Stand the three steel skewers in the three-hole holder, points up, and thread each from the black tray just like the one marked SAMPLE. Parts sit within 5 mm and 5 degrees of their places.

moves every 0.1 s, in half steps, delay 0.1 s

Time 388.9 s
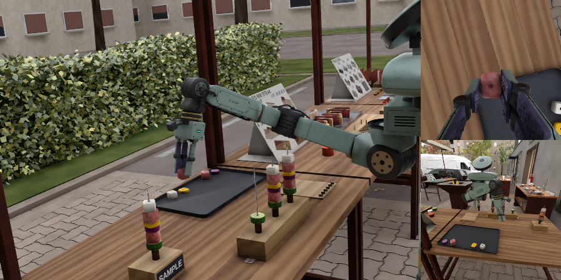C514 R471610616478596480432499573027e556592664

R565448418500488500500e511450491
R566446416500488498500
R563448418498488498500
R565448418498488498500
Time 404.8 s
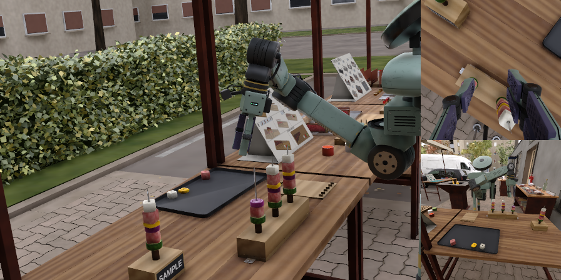C514 R511585573472596499500501600045e559566651

R453526599500522498500e520524549
R455536595500522500500e518528547
R455544593500522500500
R457546593500522498500
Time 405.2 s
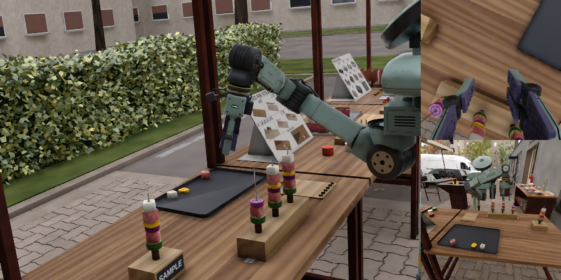C514 R502589591473596502513502599045e562570658

R458546591500522498500
R458546591500522498500
R458548591500522498500
R455548593500522498500
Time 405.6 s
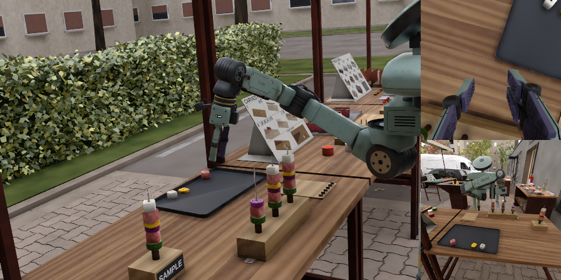C514 R493599610475597506528502596045e565576667

R456546591500522500500
R458546591500522500500
R458546591500522498500
R457548593500522498500e498530512
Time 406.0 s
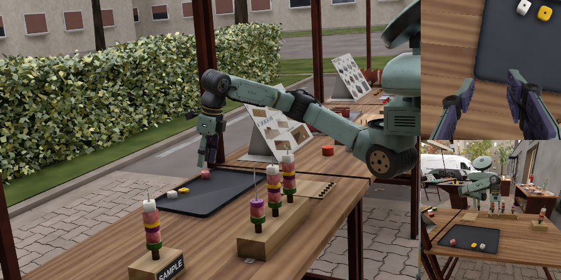C514 R484609629478597509543502590045e568582671

R458548591500522500500e495530509
R458548591500522500500e491528505
R458546591500522500500
R456546589502520498500
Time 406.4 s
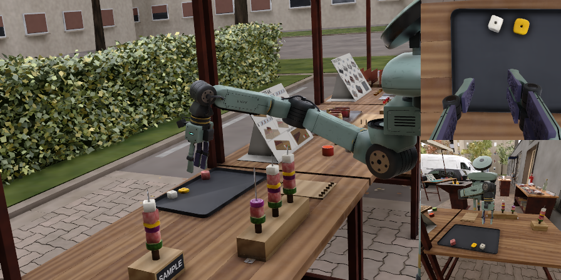C514 R474620651482598511558501581045e566589673

R456546591502522498500
R456544585500520500500
R463540580500520500500
R472530559502514500500
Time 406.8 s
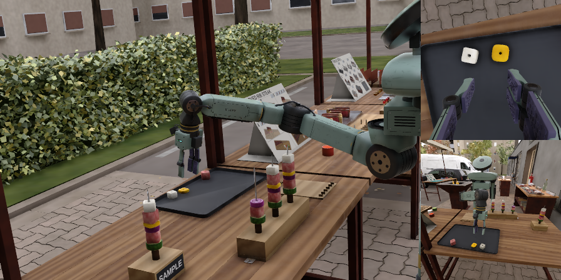C514 R467628667485598514569500573045e562592671

R481520538502510500500
R487508519
R495502507
hold
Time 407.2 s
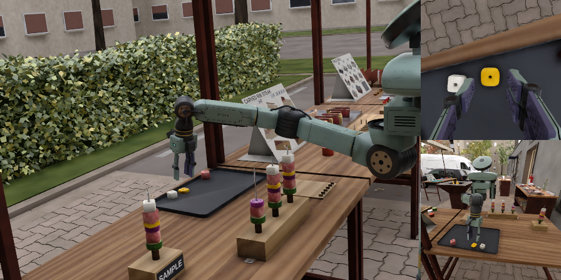C514 R462633676487598515574500567045e558594667

hold
R498518498
R498536498
R498550500
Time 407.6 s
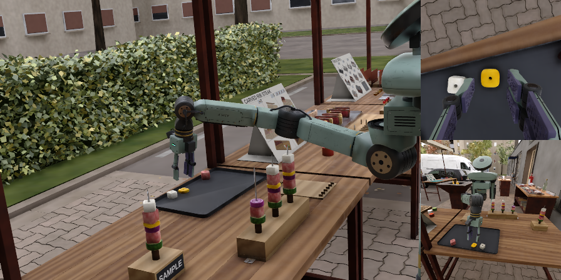C514 R462634676486598515574500567045e559594668

R500548500
R500540500
R500528500
R500514500
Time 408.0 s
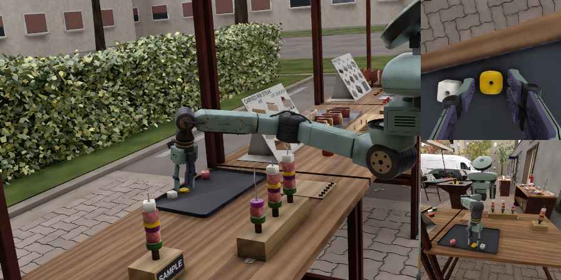C514 R462645676487598515574500567045e559600670

hold
hold
R500500500500502502460
R500500500500502500460
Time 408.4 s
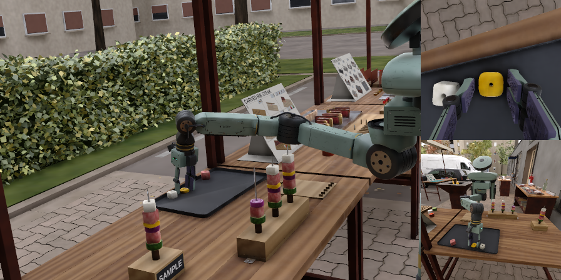C514 R462646676486598515574500567045e560600670

R500500500500500500460
R500500498500498500460
R500500500
R500500500
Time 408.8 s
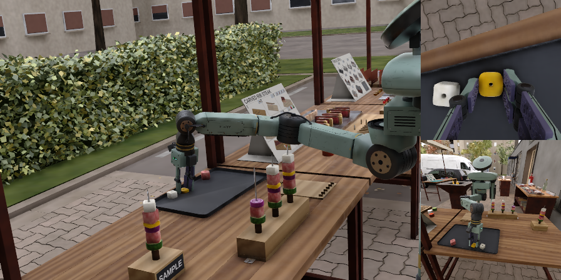C514 R462646676486598515574500567033e560600671

hold
hold
hold
hold
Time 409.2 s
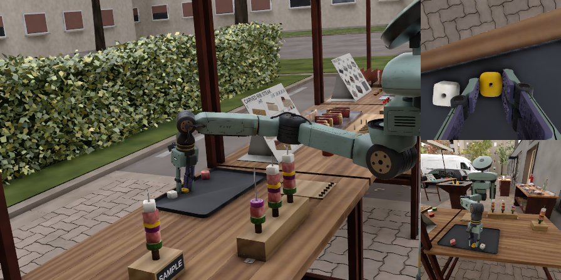C514 R462646676486598515574500567031e560600670

R500472498
R503442490500496500500
R514420470500486500500
R525420447500476500500
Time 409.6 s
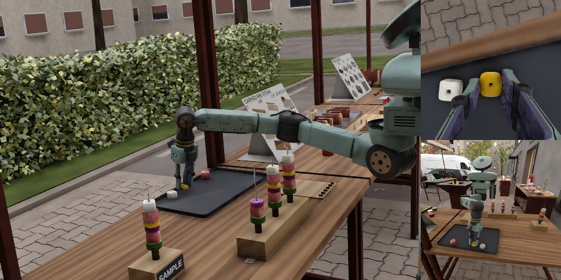C514 R463638675485598515573500568030e560595670

R534430426500468500500
R539448418498462498500
R540458412498460498500
R542458413498460498500e517490510
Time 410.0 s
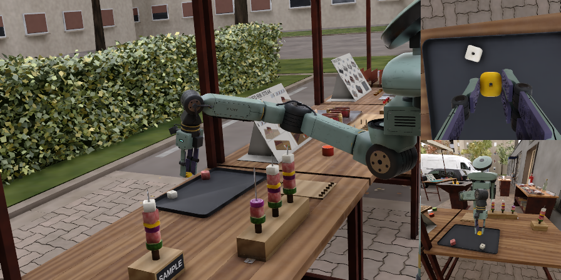C514 R470625660482598512555500584030e566589673

R542458411498460498500
R542460413498460498500
R540458410500458500500
R542456411500458500500
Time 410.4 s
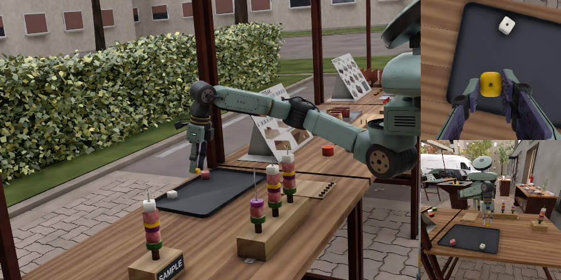C514 R477617644480598507533500595030e567588674

R542458413498460498500
R540458410498460498500
R540458410498460498500
R540458412500460500500
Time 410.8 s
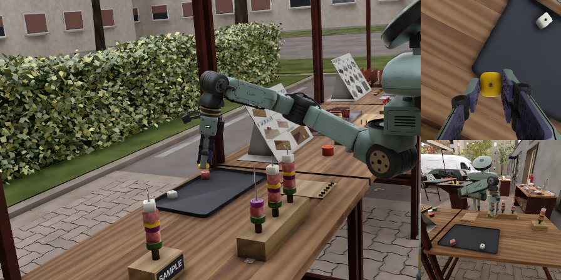C514 R486608625479598501504500600030e567584672

R542456411500458500500
R542456411498458500500e477488473
R540458412498460498500
R540458410500460498500
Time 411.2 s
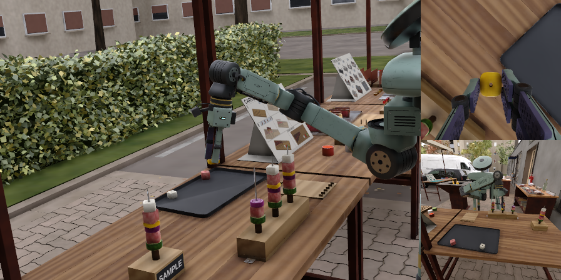C514 R495598605479598494471500596030e563579666

R540458410500460500500
R542456411498458500500
R542458413498460500500
R542462411500460500500
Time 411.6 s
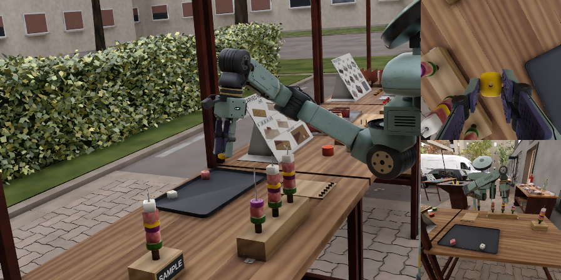C514 R504589587482598488445500584030e558575657

R543470407500460500500
R545478405500460498500
R543490407500462500500e469498443
R542500411498466500500
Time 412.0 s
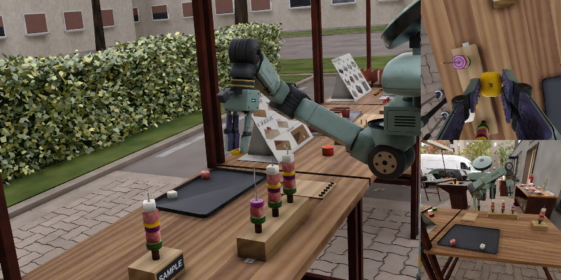C514 R512584570486598485426500568030e554571648

R534506430498474500500
R522508453498482500500
R511506477
R503502492
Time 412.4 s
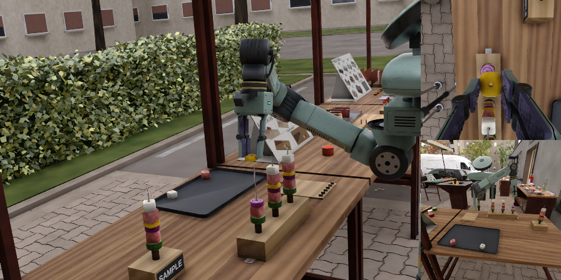C514 R519584555489598482414500552030e549572639

hold
hold
R500512500500500500505
R500522500
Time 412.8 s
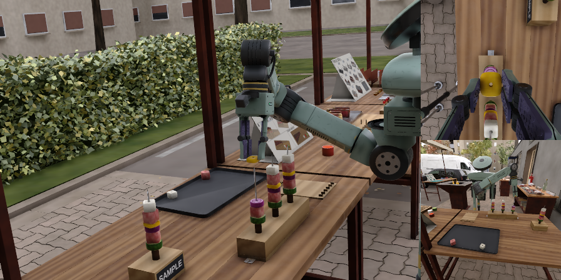C514 R519585554489598481414500551030e549572639

R500530500
R500532500
R500550500
R500568500
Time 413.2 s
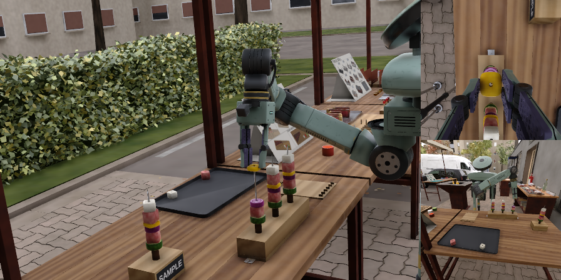C514 R519591554489598481414500551030e548575641

R500580502
R500576500
R500562500e490536511
R500542500500500500516
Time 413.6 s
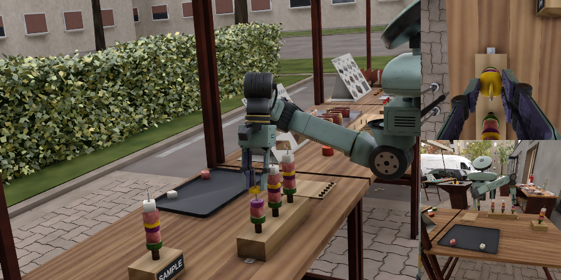C514 R519607554489598482414500551030e547582645

R500520500
hold
hold
hold
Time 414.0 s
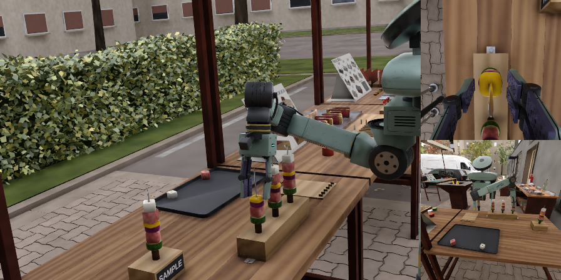C514 R519611554489598481414500551046e546586646

hold
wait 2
R500472500
R500440500
R500408500
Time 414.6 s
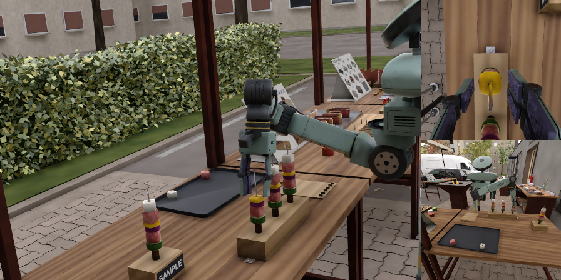C514 R519605554489598481414500551046e547583645

R499398508
R492404533500504500500
R486428563500510500497
R478458592500514500497e528494546
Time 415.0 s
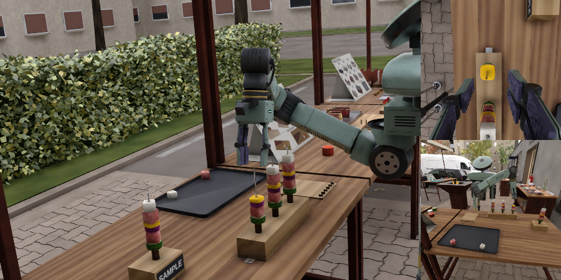C514 R518588558489598482415500552046e549575643

R476486608500516502500e530514564
R473508613500518502500e544512576
R473516613500520502500e556502578
R473522609500520500500e553510570
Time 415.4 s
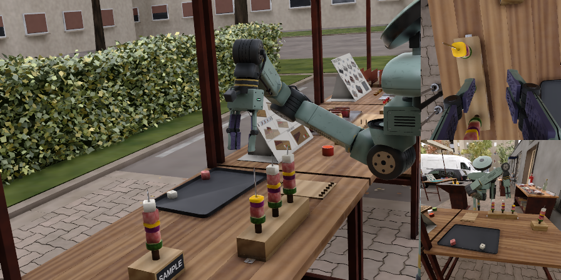C514 R512586583485597483423500564043e560575659

R476530608500520500500
R473538609500520502500e552518561
R474538607500520502500e561508558
R476538608500520502500
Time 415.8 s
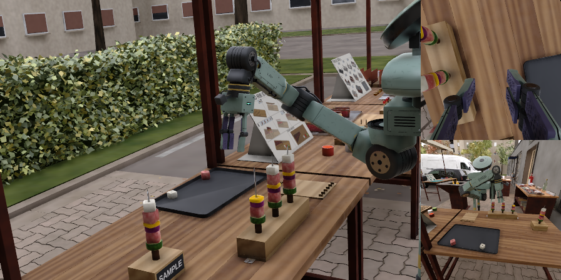C514 R507593606482597484433500574043e571579673

R476538604500520502500
R476540604500522502500
R476540608500522502500
R476540606500520502500e544512530
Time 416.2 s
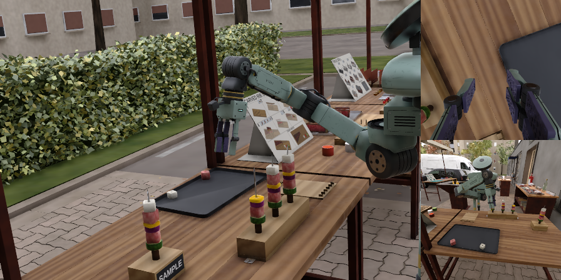C514 R503600625479597486443500582043e578583680

R474540607502522500500e549498525
R473540609502522502500
R476538604500520502500
R476540606500522502500
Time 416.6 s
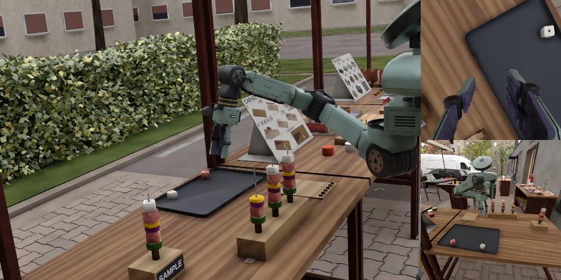C514 R497609650476597489457500590043e588587686

R476538606500522502500
R476538608500522502500
R476538604500520502500
R474540605502520502500
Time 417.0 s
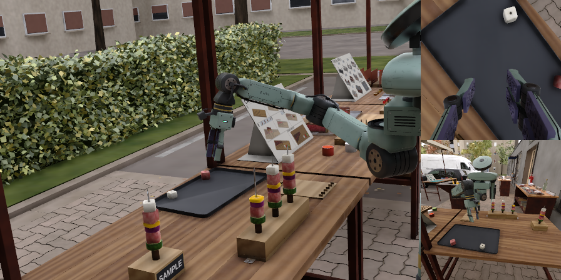C514 R492617672474596492472500596043e590592689

R474540604501520504500
R474540607499522504500
R474540605500522502500
R477536600502520502500
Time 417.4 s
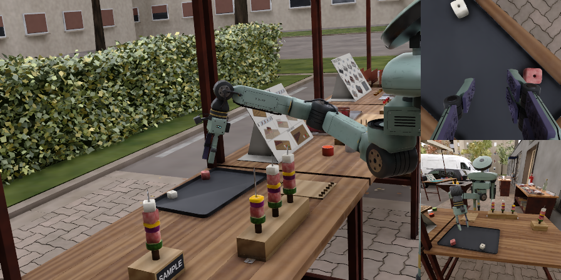C514 R486626694472596495486501599043e589596689

R478534592502520502500
R483526570500516502500
R486518547502510502500
R493508523
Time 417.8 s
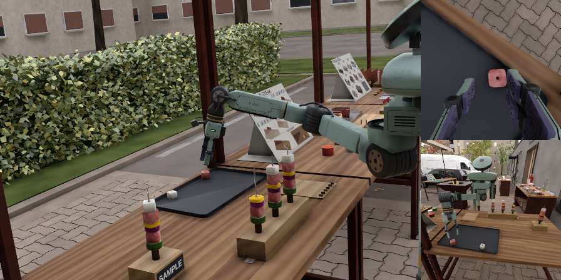C514 R483631708471596498497501600043e585598688

hold
hold
R498512498500492500500
R496526497500484500500
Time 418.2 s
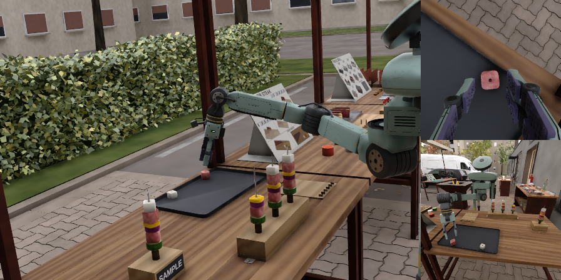C514 R483632710471596499497500600043e585598688

R496544499500484500500
R498552500500490500500
R500548500
R500534498
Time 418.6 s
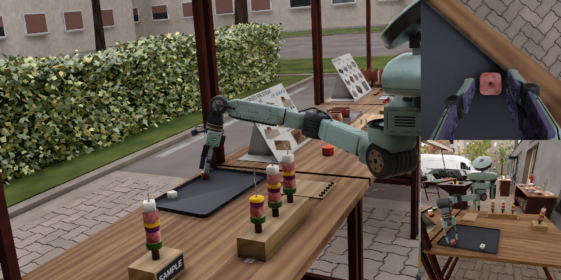C514 R482641710471596496488500599043e584602688

hold
R500504500
hold
R500500500500500500460
R500500500500500500460
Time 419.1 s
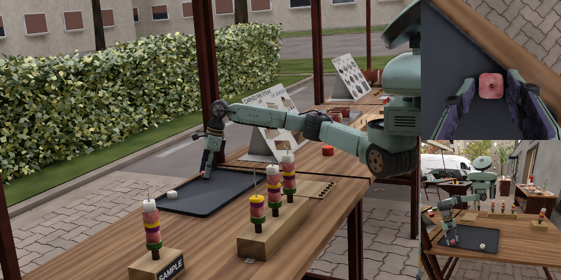C514 R482644710471596496488500599043e585605689

R500500500500500500460
R500500500500500500464
hold
hold
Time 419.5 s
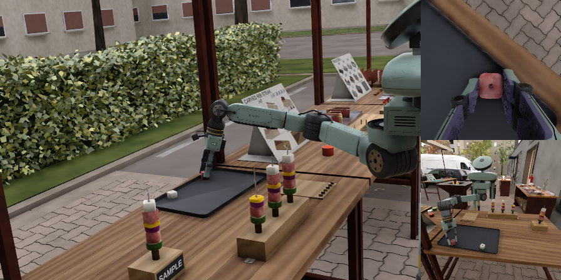C514 R482644710471596496488500599031e585605689

hold
hold
hold
hold
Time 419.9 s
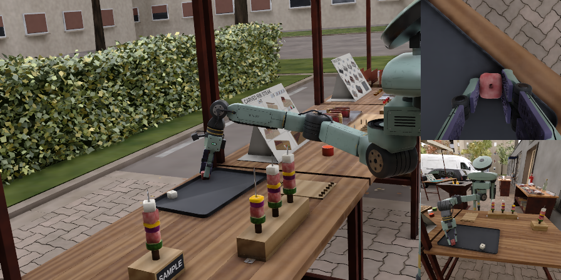C514 R482644710471596496488500599029e585605689

R500474498
R503444490500498500500
R509422465500494500500
R514422437500488500500
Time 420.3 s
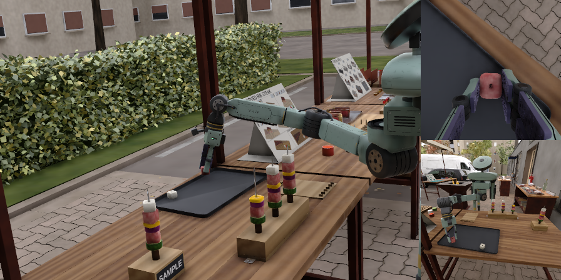C514 R483637708471596496487500599029e585602688

R519436416500484500500
R523450400498482500500
R524458392498482500500
R527460391498480498500e510488501
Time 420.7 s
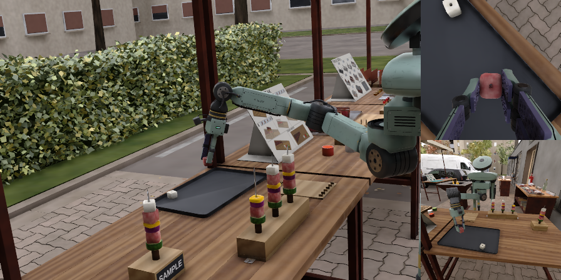C514 R487623687471595493475499597029e590595689

R526460395498480498500e504488499
R524460392498480500500e500488498
R524460392498482500500
R524460392498482500500
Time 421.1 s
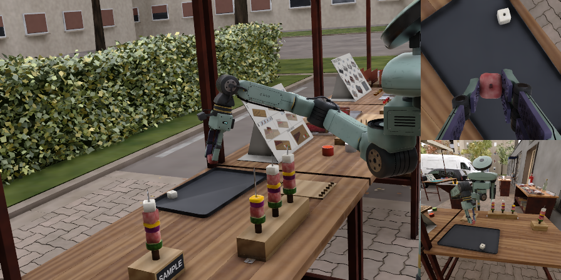C514 R492616668472595490463499593029e591593689

R524462394498482498500
R524460392498480498500
R524460392498480500500
R526460393498482500500
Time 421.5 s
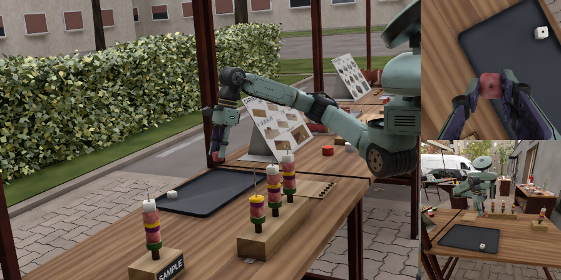C514 R498607644474596486450500587029e588587686

R526460393500482500500
R524460394500482498500
R524460394498480500500
R524460392498480500500
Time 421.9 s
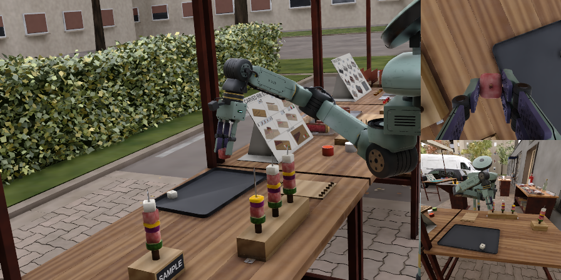C514 R503598621477596483439500579029e582580681

R524460394498482500500
R524460394500482500500
R526460395500482500500
R526460393498480500500
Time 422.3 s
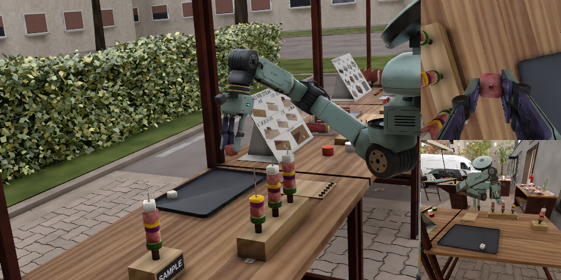C514 R508591602479596480430499572029e576575675

R526460393498482500500
R524462392498482500500
R524472392500482500500e446490436
R527482391498482500500e437506431
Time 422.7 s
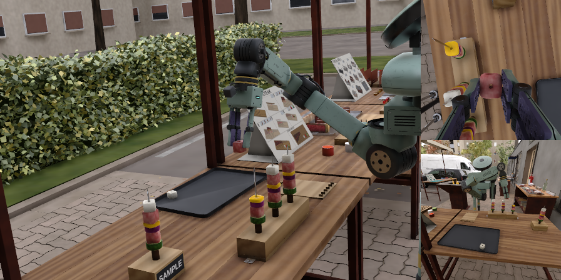C514 R514582577482596477420500561029e565567660

R524494394498484500500e446502434
R523502404500486500500e463492441
R518506426500488502500e476494454
R511508447e476508467
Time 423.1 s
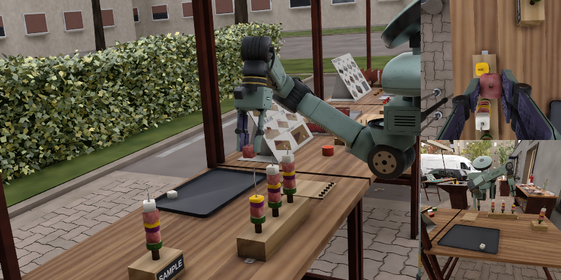C514 R519582558485596476415500552029e556567647

R505504476498496500500e482512483
R503502494
R500500500
hold
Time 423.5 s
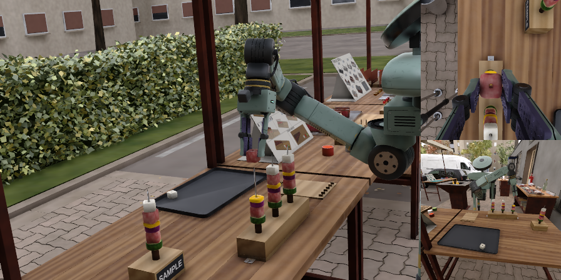C514 R519583555485596474414500550029e554568645

R500502500500500500504
R500510500
R500520500
R500526500
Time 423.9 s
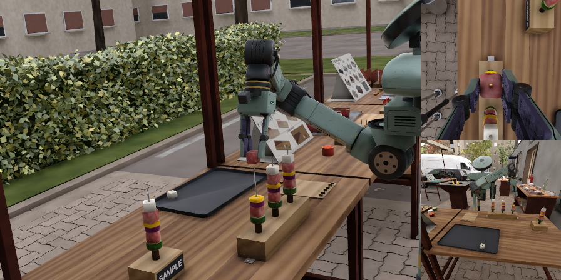C514 R519584554485596474414500550029e554569645

R500530500
R500544500
R500560500
R500570502
